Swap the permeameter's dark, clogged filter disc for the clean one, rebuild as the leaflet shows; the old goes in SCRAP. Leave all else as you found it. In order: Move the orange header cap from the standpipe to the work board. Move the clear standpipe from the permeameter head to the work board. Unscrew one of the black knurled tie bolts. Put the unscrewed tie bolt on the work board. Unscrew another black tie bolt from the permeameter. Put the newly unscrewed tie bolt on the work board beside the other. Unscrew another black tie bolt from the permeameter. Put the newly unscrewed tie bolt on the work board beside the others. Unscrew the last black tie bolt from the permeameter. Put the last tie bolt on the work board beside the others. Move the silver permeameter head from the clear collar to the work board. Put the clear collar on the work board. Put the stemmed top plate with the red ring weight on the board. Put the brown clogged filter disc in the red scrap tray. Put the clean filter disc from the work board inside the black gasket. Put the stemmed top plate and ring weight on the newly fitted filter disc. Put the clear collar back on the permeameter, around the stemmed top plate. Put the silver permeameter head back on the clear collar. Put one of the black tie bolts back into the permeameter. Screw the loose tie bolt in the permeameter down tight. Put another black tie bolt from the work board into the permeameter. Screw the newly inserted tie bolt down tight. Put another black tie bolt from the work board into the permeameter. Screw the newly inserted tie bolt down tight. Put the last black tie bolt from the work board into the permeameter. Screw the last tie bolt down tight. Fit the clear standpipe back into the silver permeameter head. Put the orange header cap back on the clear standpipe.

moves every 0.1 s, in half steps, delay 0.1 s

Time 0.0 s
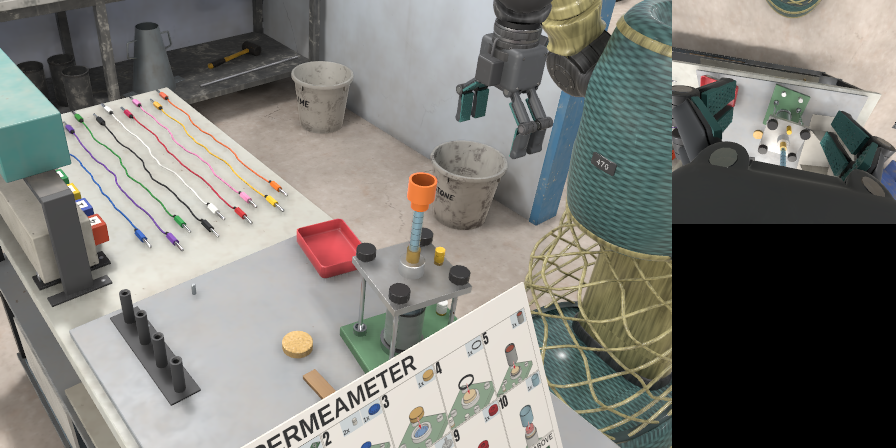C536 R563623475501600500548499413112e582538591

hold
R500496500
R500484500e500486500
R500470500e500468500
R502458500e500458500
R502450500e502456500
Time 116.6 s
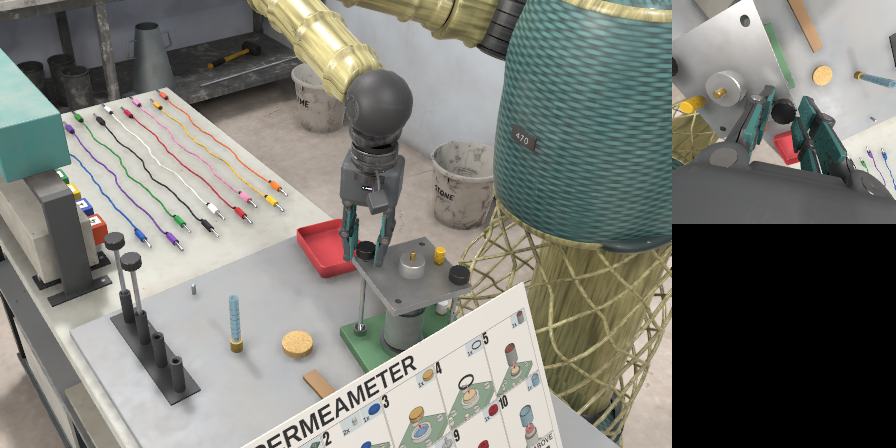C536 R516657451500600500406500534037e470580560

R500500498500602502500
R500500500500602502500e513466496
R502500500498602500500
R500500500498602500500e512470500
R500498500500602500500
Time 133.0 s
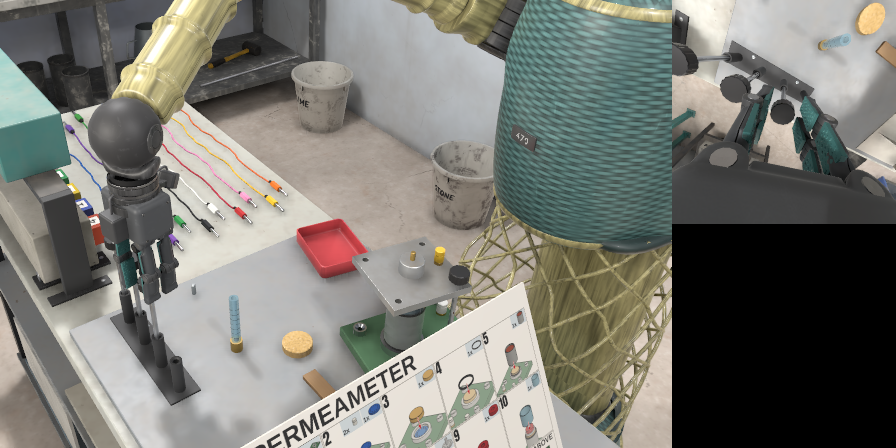C536 R439662435500600500576500435037e480567542

R502498500
hold
hold
hold
hold
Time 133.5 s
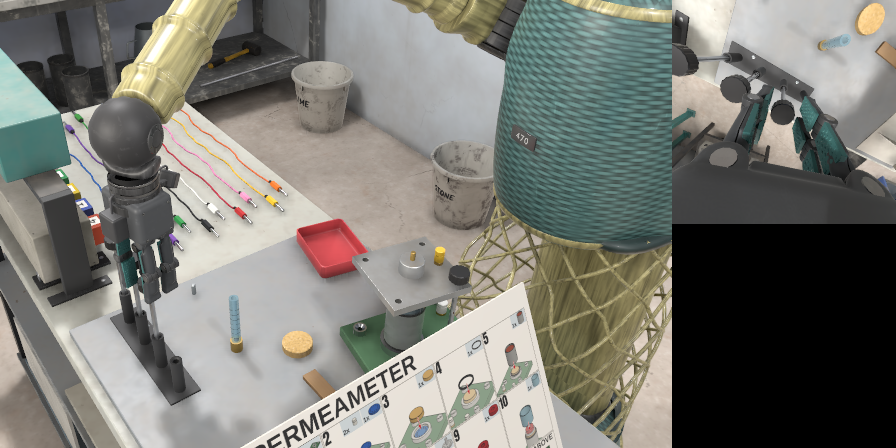C536 R439662435500600500576500435037e480567542

hold
hold
R500476500
R504448501500504500508
R518424501500518502500e518454511
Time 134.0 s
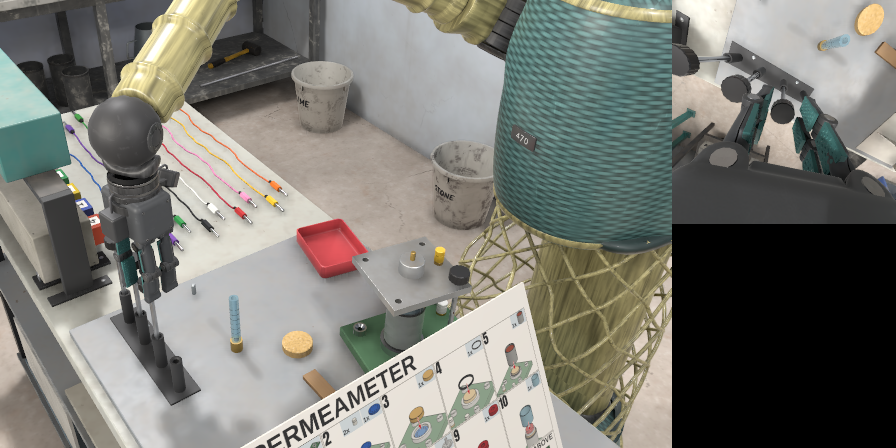C536 R439661435500600500576500435037e481566542

R538416501500532500500e526442513
R560420502500538500500e534432514
R581436502500540500500e538430515
R597452503500540500500e542432513
R603462504500540498500e545434510
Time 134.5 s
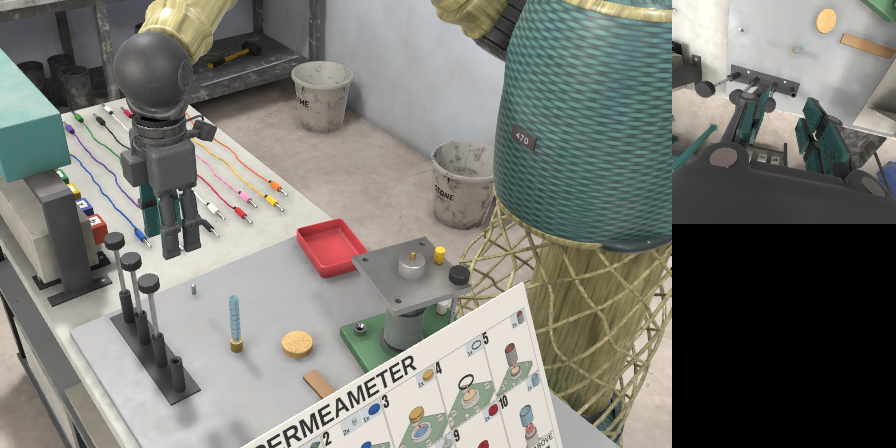C536 R451640435499600500555500416045e488550546

R605472504500540498500e548436506
R607478504500540498500e551438501
R609486505500540498500e553442497
R609488505500540500500e558444496
R609490503500540500500e560448492
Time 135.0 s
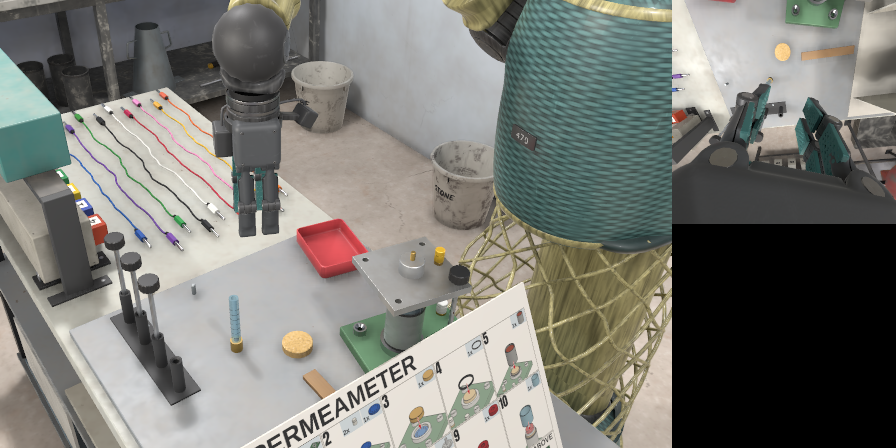C536 R480633437500600500519500402045e502532547

R609492503500540498500
R609496503500540498500
R609500503500540498500e572454484
R609504505500540498500e572458484
R607506504500540498500e574460480
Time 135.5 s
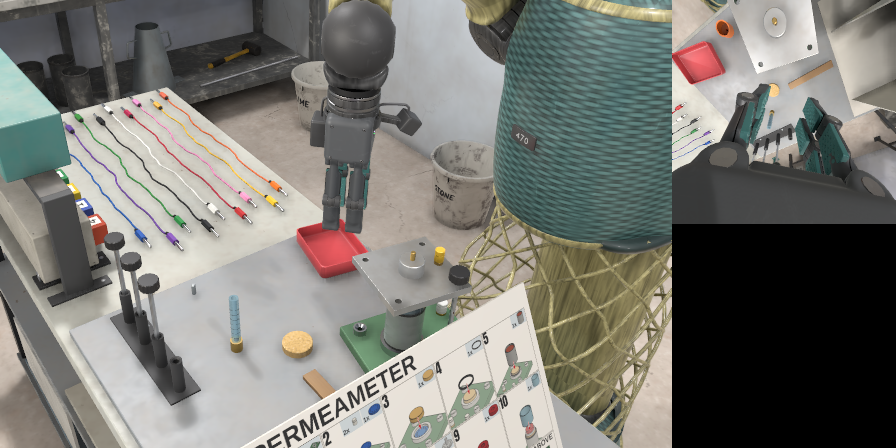C536 R510631437499600500480500402045e522517544

R607512502498540500500e579464477
R607520502498540500500e582470474
R603534504500540498500e581478465
R591546504500540498500e576486458
R567558501500540498500e565496454
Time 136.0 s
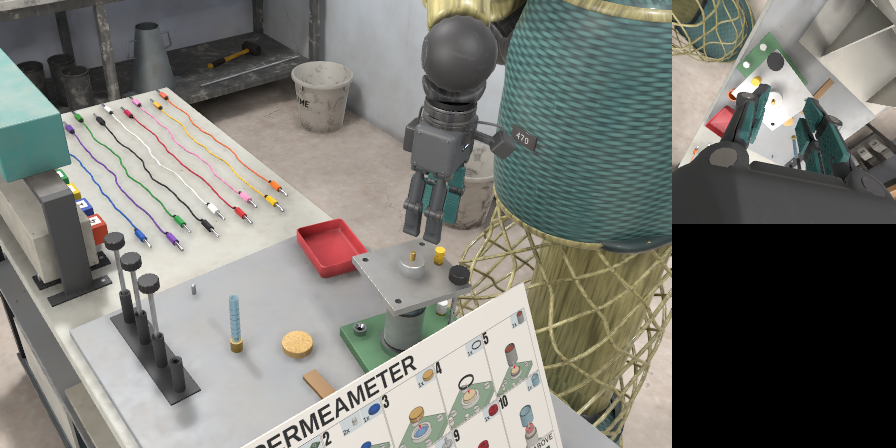C536 R539636439499600500445499417045e544508537

R542562501500538498500e549504454
R520552501498530500500e531508463
R506538501498520500500
R500520500500510500500
hold
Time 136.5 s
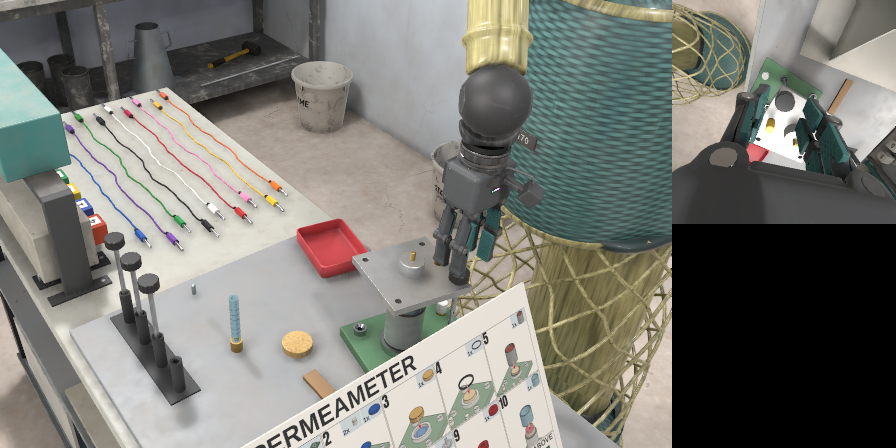C536 R550650439499600500422499438045e557508526

hold
hold
hold
hold
R500520500500500500492
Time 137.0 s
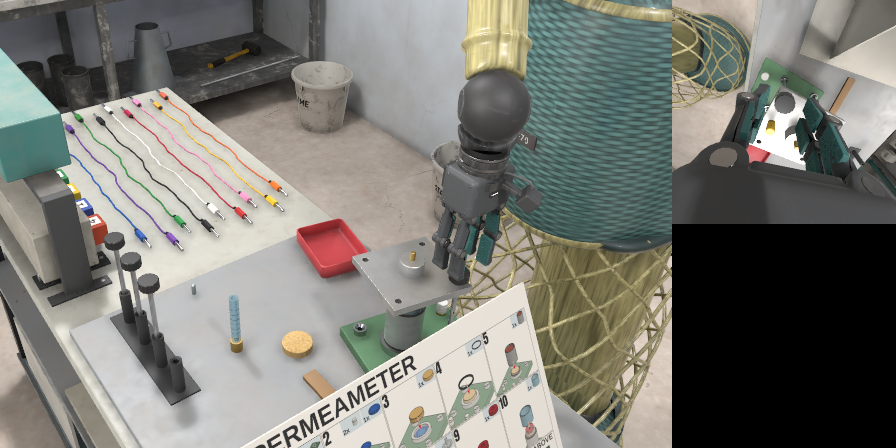C536 R550651439499600500421500439045e557509525

R500538500e479518482
R500536498e468520486
R498522498500492498483e468514495
R500510500500450500500e446516507
R502502502500406500500e415524520
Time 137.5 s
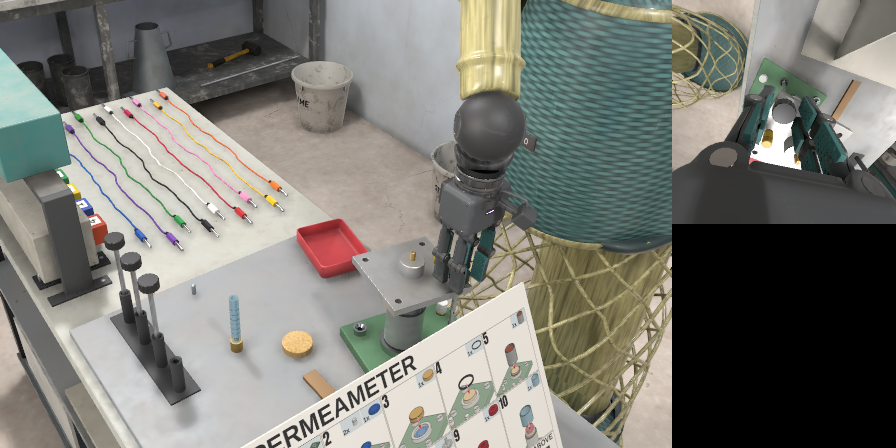C536 R550658439500600500422500437027e552512522

R500502502500386500500
R500502502500380500500e397542523
R502502502502380498500
R500502502502380498500e397556519
R502502500502380498500e402562517
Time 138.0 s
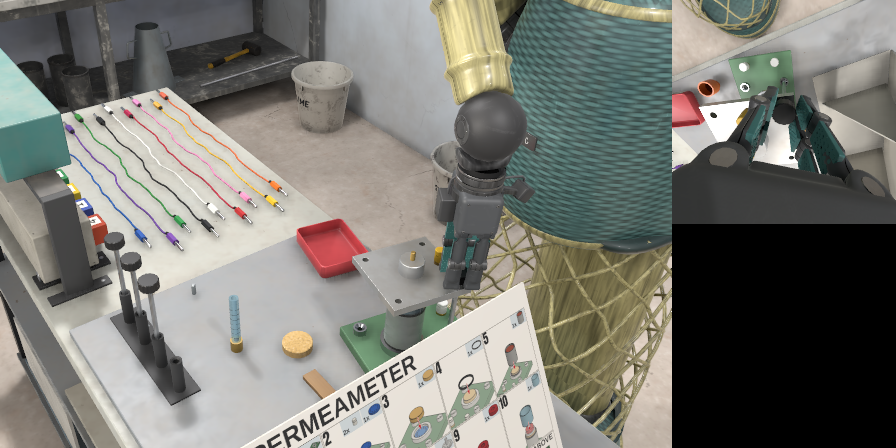C536 R550658439499600499512500401026e528521528

R502502500502382498500e408566515
R502502500502382500500e419568512
R502502502502382500500
R500502500504384501500e434566507
R502502500504386501500
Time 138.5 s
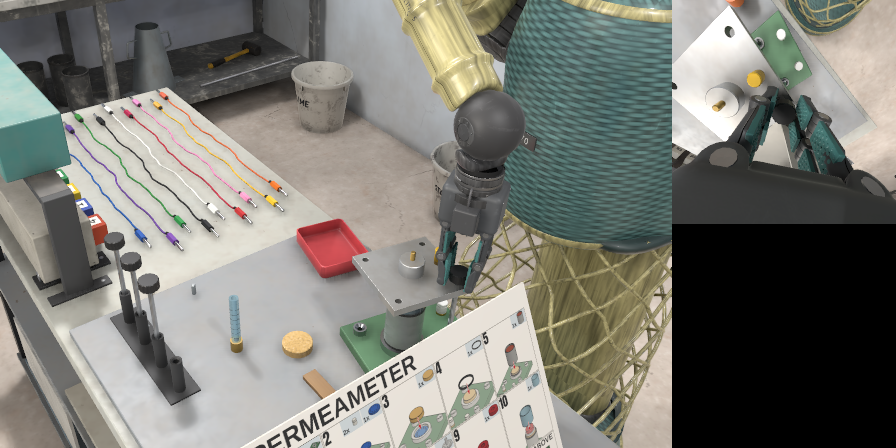C536 R550658439500600499595500467026e505537532

R502502500502388500500e449560503
R502502502502390500500e453560504
R502502502502390500500e459558503
R502502502502392500500
R502502500502392500500e470552499
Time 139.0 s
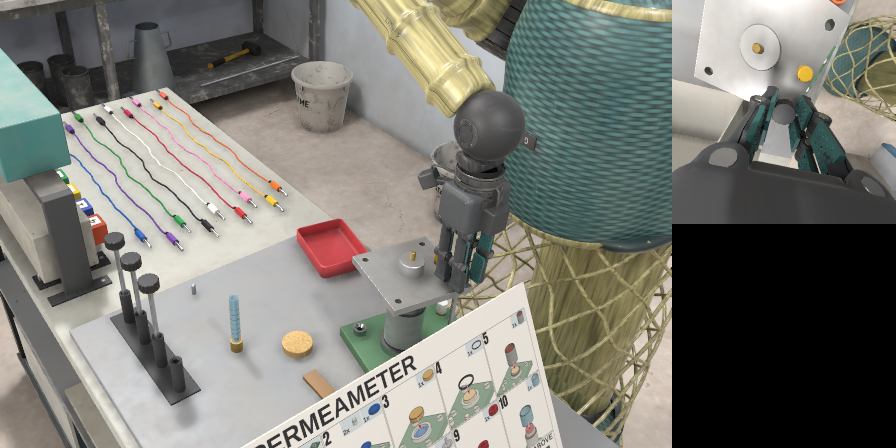C536 R550658439500600500575500566026e491554534

R502502500502392500500e470554499
R502502500502392500500e474550499
R502502500502394500500e476546500
R502502500502396500500e478544498
R502502500502396500500e482542497
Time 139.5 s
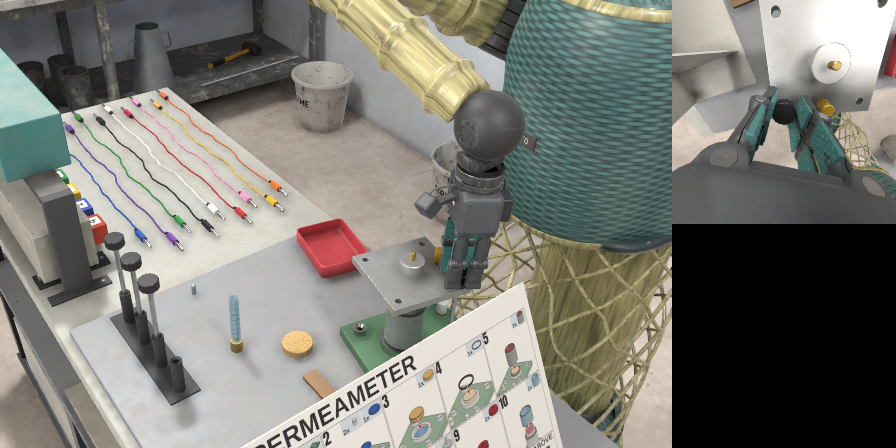C536 R550658439500600499484501599026e484567534

R502502500502396500500e484540497
R502502500504398503500e487538496
R502502500504398503500
R502502500502396500500e489536496
R502502500502396500500e489538496
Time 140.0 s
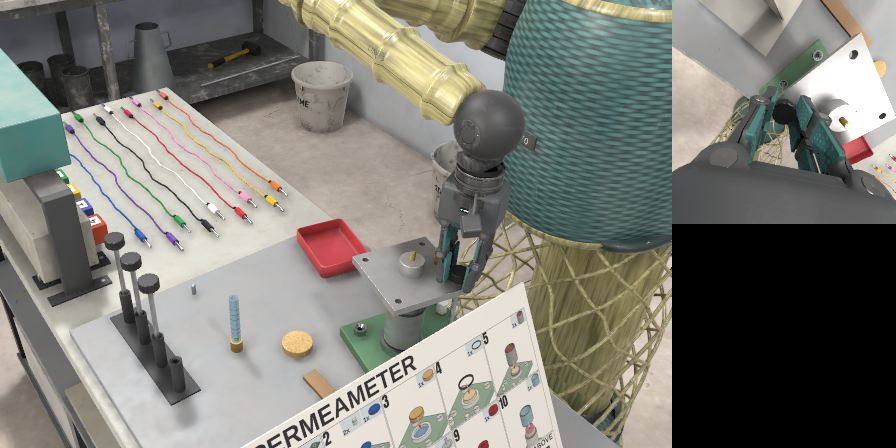C536 R550658439500600499410500543026e479577534

R502502500502406502500e490532496
R502502500502444502500
hold
hold
R500500500500500500500
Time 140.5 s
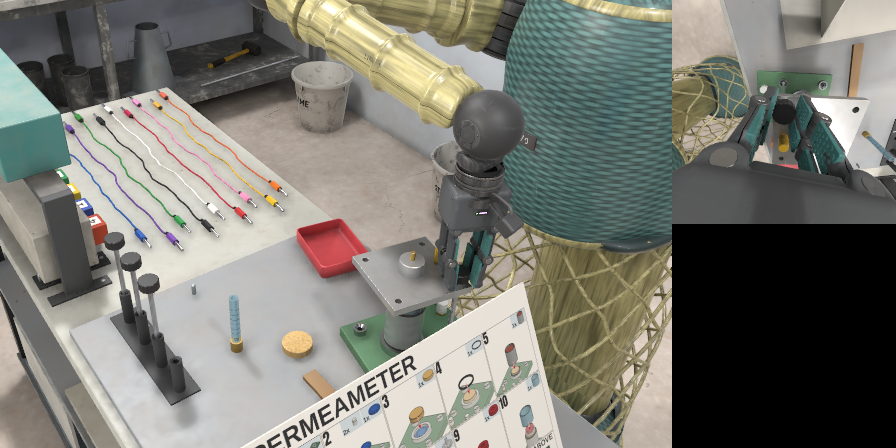C536 R550658439500600499402500480026e477583534

hold
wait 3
R500500500500542500510e507486497
R502500500500586500500e511472498
R502500500500602500500e512466500
R500500500500602500500e512464502
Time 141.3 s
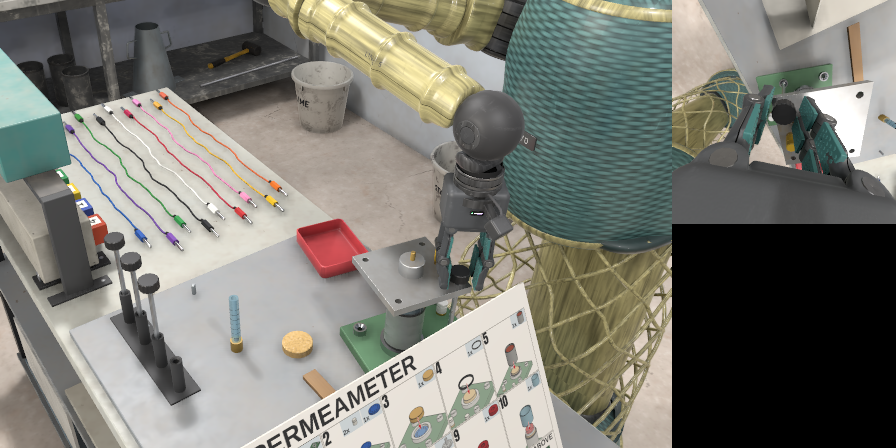C536 R550658439500600500401500512036e478581534

R500500500500602500500e512464502
R500498500500602500500e514464500
R502500500498602500500e516462501
R500500500498602502500e516460503
R500498500500602500500
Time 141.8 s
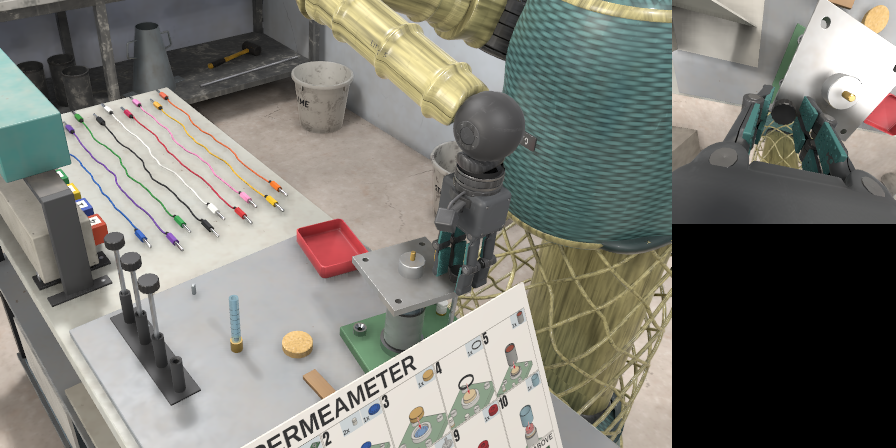C536 R550658439500600500454500589036e482571534

R500500500500604500500e520458499
R500500500498606500500
R500500500498606500500e524454502
R500498500500606500500e529454499
R502498500500606500500e531452497
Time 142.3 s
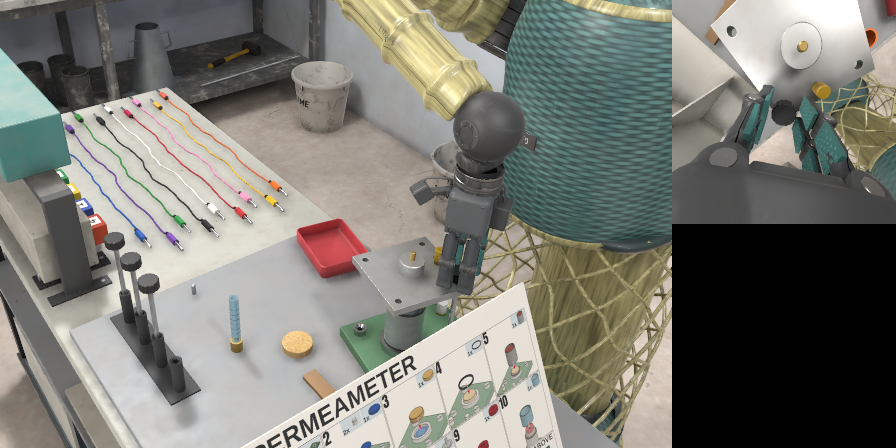C536 R550658439500600500550500587036e488558534

R502498500498606500500
R500500500498608500500e539446497
R500500500500610500500
R500500500500610500500e550446492
R500498500498612500500
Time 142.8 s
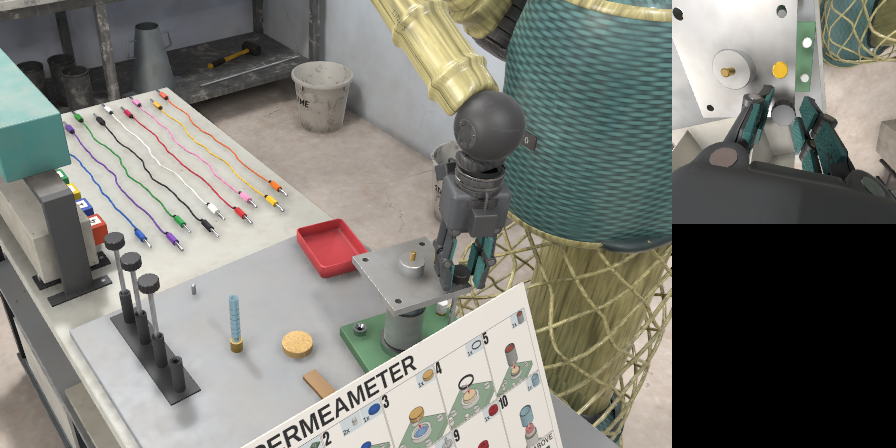C536 R550658439500600500600500502036e499544532

R500498500498612500500e560444492
R500498500500614500500
R500500500500616500500e573444486
R500500500498616500500
R502500500498616500500e586446482
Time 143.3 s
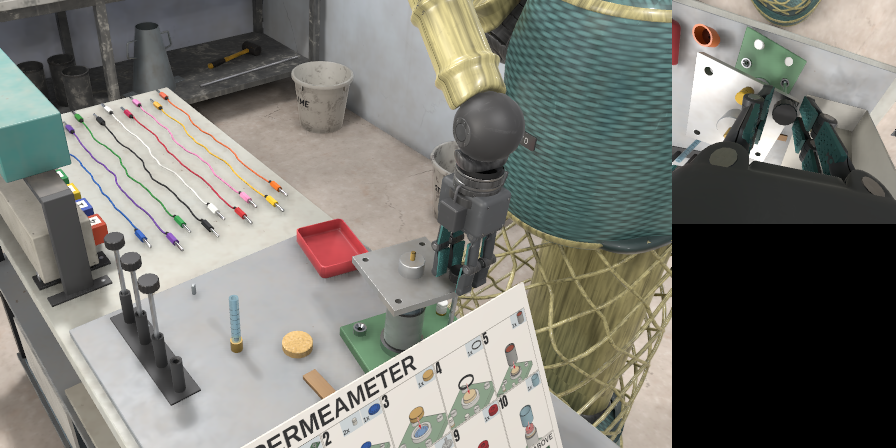C536 R550658439500600500549500413036e517528530

R502498500500618500500
R500500500500618500500e595458480
R500500500500616500500
R500498500498600500484e584472482
R500498500500518502500
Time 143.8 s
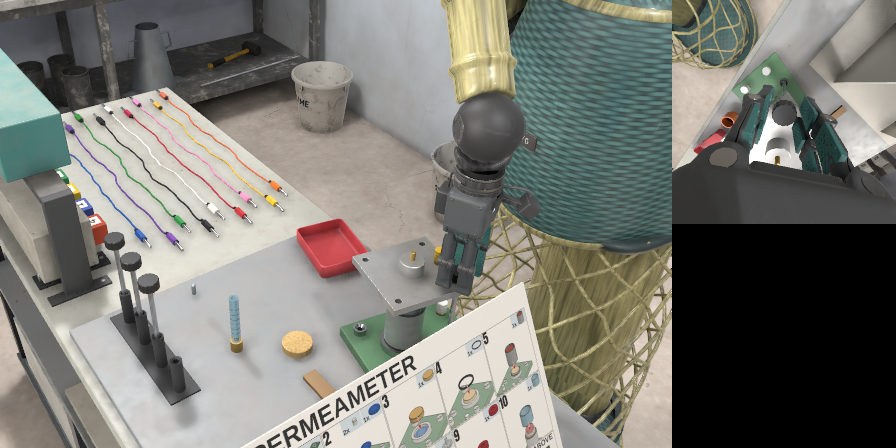C536 R550658439500600500442500418036e543515524

R500500502502428500500e437520513
R500502502502388498500e396536525
R500502502500380498500e392546524
R500502502500380500500e395552522
R500502502502380500500
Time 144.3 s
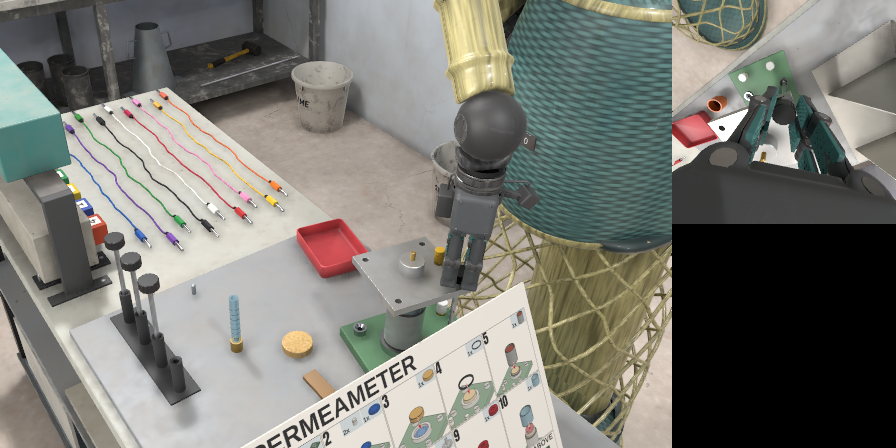C536 R550658439500600500489500401026e531520527

R500502502502380498500e404564518
R500502500502380498500e406570516
R500502500502382498500e417570512
R500502500502384500500e427568510
R500502500502384500500
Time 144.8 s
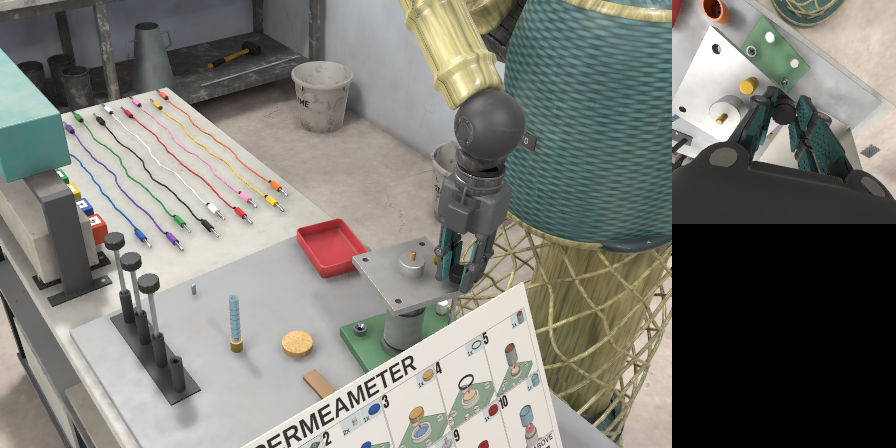C536 R550658439500600499584500446026e508535532

R500502500502386500500e442564504
R500502500502388500500e447564503
R500502500502390500500e455560502
R500502500502392500500e461556501
R500500500502392500500e465556502
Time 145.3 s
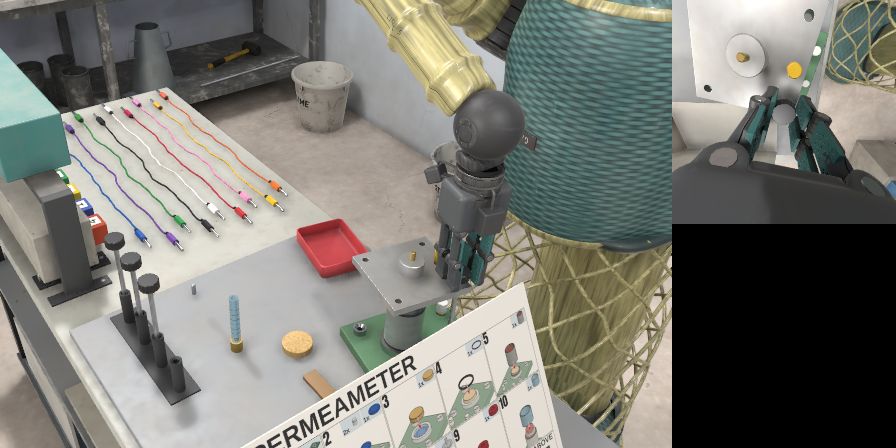C536 R550658439500600500588500547026e493551534

R500500500502392500500e467554500
R500500500502392500500
R500500500500392500500e473548501
R502500500502396500500e476550500
R500500500502398500500
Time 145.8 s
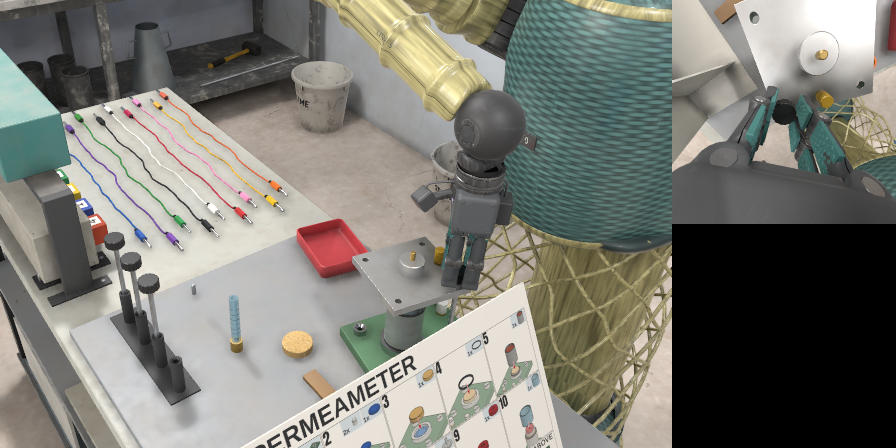C536 R550657439500600500505500600026e485565534

R502500500502396500500e482542499
R502500500502398500500
R500500500502398500500e484540497
R500500500502398500500
R500500500502398500500e489536496
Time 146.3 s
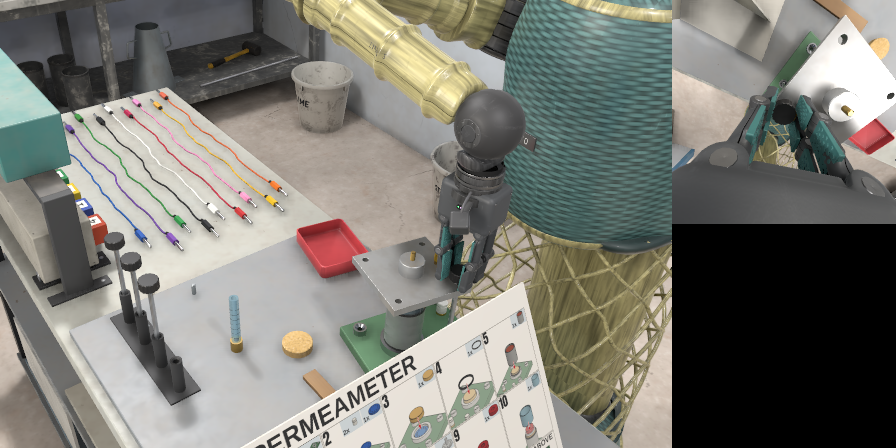C536 R550657439500600499420500560026e480576534

R500500500502398500500e488538498
R500500500502404500500e493532495
R502500500502440502500
R502500500502480502500
hold
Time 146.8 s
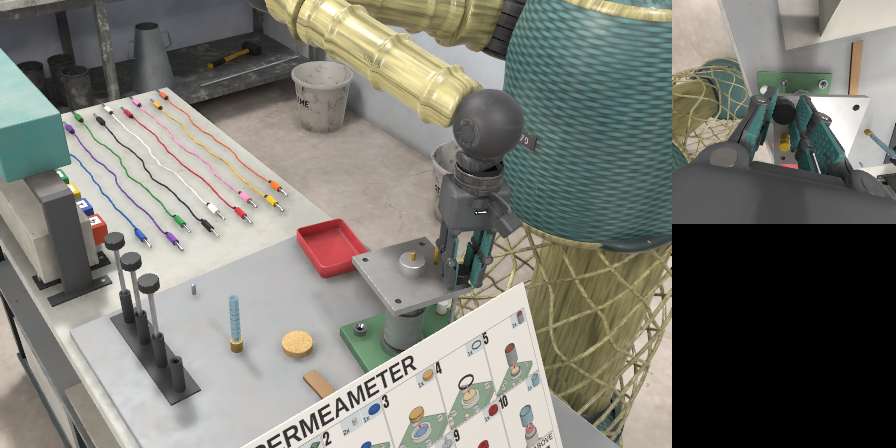C536 R550657439500600499402500481026e477584534

hold
R500500500500544500510e504490499
R500500500500586500500e508476499
R500500500500600502500e512466500
R500500500500602502500e512464500
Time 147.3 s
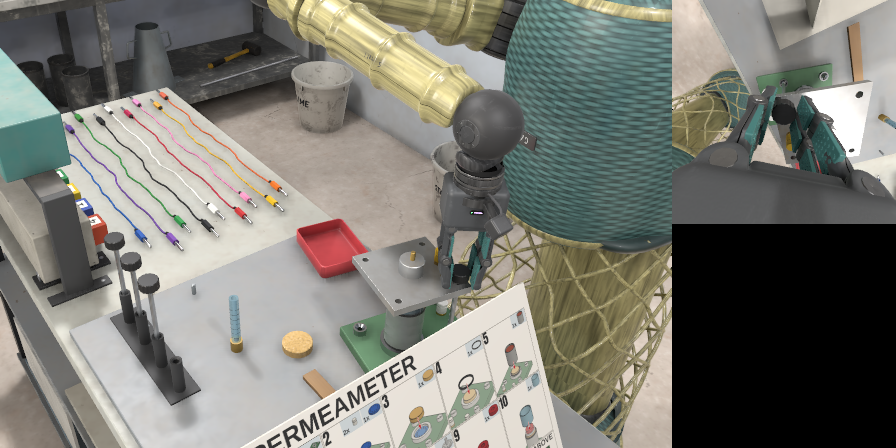C536 R550657439500600500401500512037e478582534

R500500500498604500500
R500500500498604500500e514464500
R502500500500602500500
R500500500500602500500e516464501
R500498500498602500500
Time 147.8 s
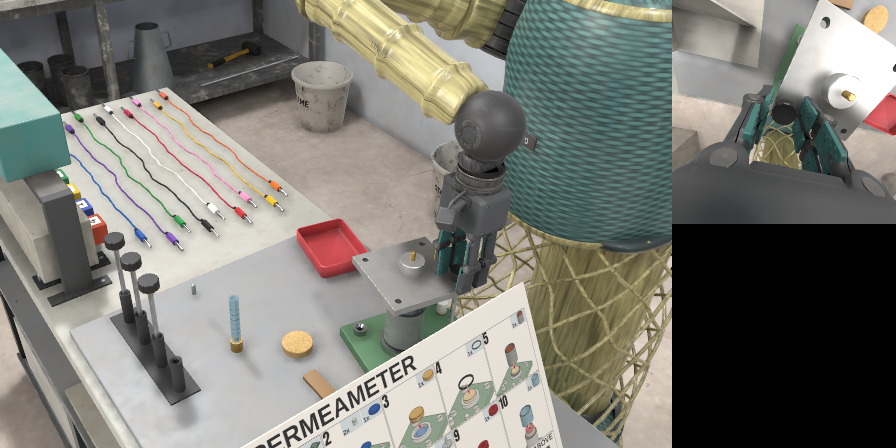C536 R550658439500600500454500589036e482571534

R500498500498602500500e518460501
R500498500498604500500
R502502500498606500500e524456500
R502500500498608500500
R500498500500608500500e529452499
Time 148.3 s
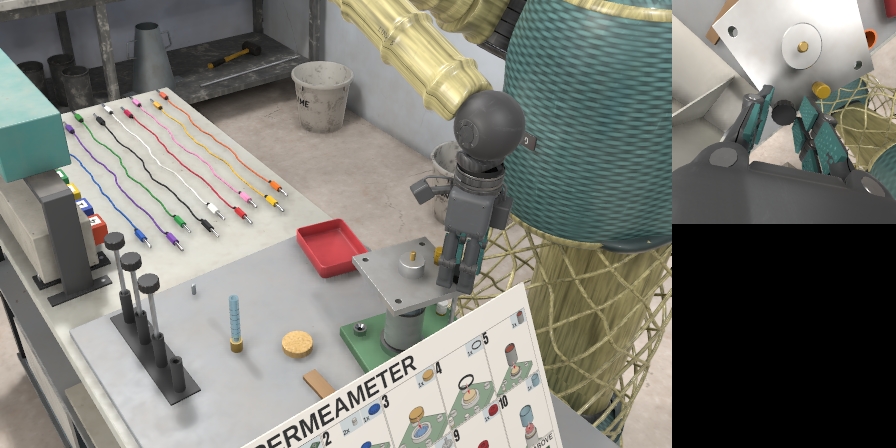C536 R550658439500600500549501587036e488559534

R500498500500606500500
R500500500498606500500e537450496
R500498500498610500500
R500498500498612500500e545446496
R502500500498612500500
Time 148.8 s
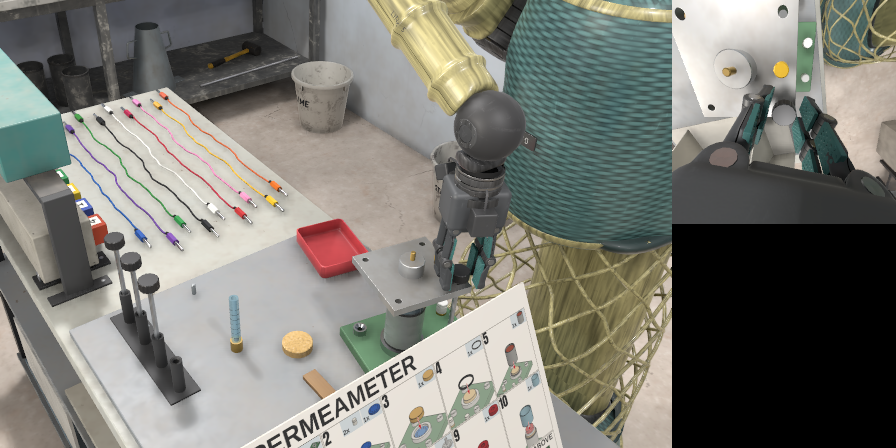C536 R550658439500600500600500502036e498545533

R500500500500612498500e558444492
R500498500500614500500e565442489
R500498500498616500500
R502500500498616500500e580442485
R502500500500616500500
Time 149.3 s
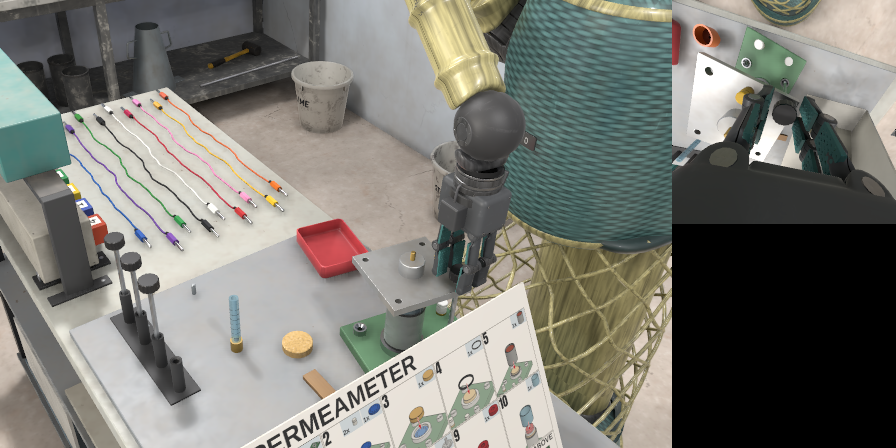C536 R550658439500600500548500413036e515529530

R500500500500616500500e591450481
R500498500498618500500e593456482
R500498500498618500500e595460480
R500498500500600500485
R500500500500516500500e515496496
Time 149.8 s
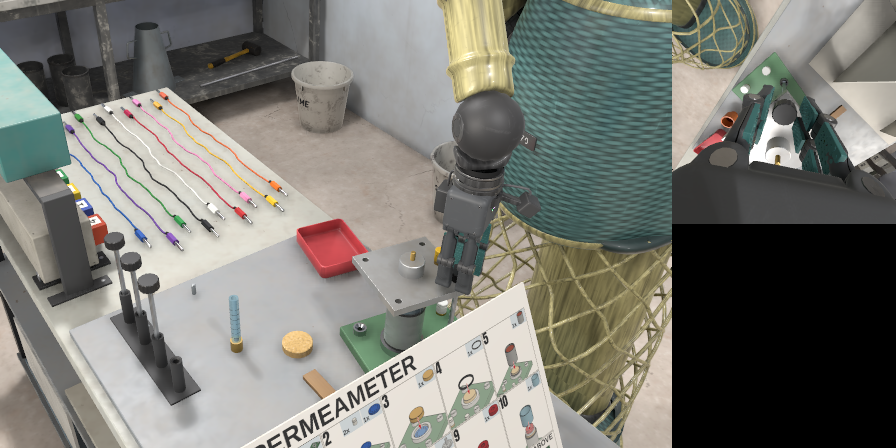C536 R550658439500600500442500418036e540515525

R500500500500428500500e436522515
R498502502502388500500e403538522
R498502502502380500500
R500500502502380500494e397554523
R500500502502380498500
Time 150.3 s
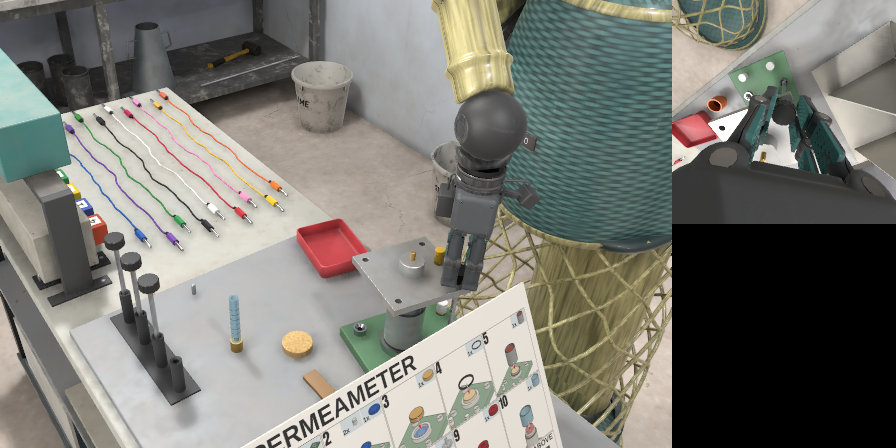C536 R550657439499600500489500401027e529520527

R498500500502380498500e406566516
R500500500502380500500
R500500500502382500500e423566511
R500500500502386500500
R500500500502388500500e438566507
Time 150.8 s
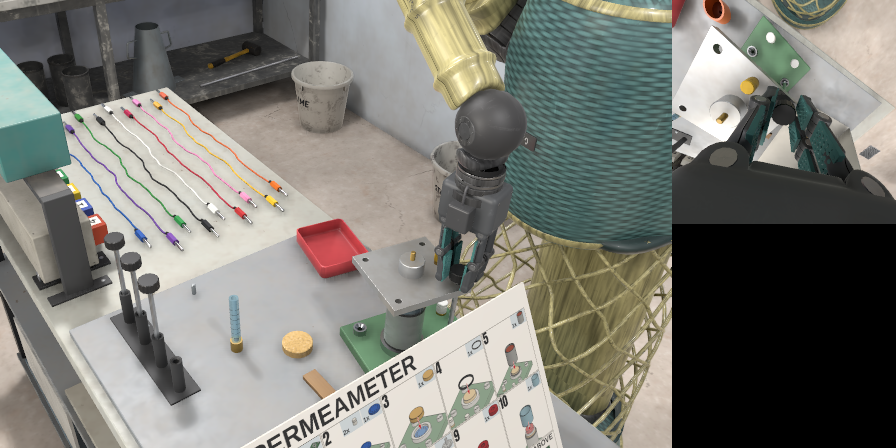C536 R550657439499600500585500447026e506536532

R500500500502388500500
R500500500502388500500e451562504
R500500500502390500500
R500500500502392500500e461556501
R500500500502394500500
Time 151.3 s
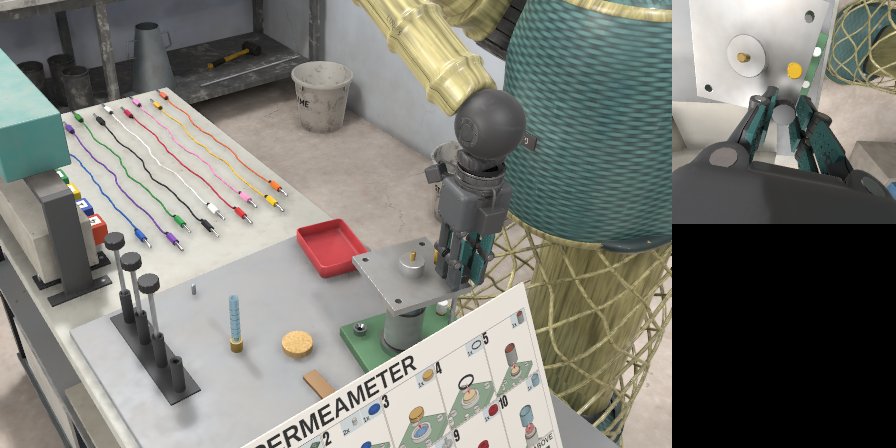C536 R550657439500600500588501548026e492552534

R500500500502394498500e469552501
R502500500502394498500e471554501
R502500500502394500500e476550500
R502500500502394500500
R502500500502396500500e480544497
